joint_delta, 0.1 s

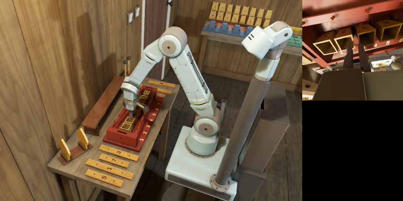R joints -2 25 -3 127 -13 32 -5, 452 -11 117, 0 -6 -100, 2 -100 6, 13. Torso joints 517. Base. Camera 59 870 979, 24 -75 -62, -94 -35 5

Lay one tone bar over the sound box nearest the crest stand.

R412503507494509510578500 B500500500
